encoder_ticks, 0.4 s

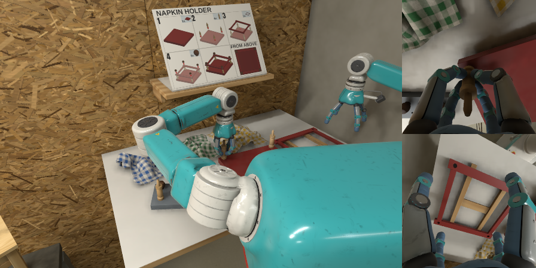R joints 85 55 -57 80 92 -105 -46, 536 -269 160, 0 1 -100, -1 100 1, 126, tips 0 -73 123, 72 0 123, 0 72 123, -72 0 123. L joints 78 51 -61 95 -92 98 13, 492 206 78, 0 1 -100, 70 -72 -1, 14, tips 0 13 122, 13 0 122, 0 -15 122, -14 0 122. Torso joints 375. Base. Camera -308 307 603, 87 -2 -49, -4 -100 -4
3017,2670,1396,2962,3098,857,1522,126,0,-73,123,72,0,123,0,72,123,-72,0,123,2937,2628,1358,3131,1003,3158,2201,14,0,13,122,13,0,122,0,-15,122,-14,0,122,375,0,0,2048

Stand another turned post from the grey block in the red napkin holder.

3018,2668,1395,2958,3098,856,1520,126,0,-73,123,72,0,123,0,72,123,-72,0,123,2923,2624,1350,3130,992,3145,2198,0,-1,-20,94,-30,0,72,-1,29,71,29,0,73,375,0,0,2048
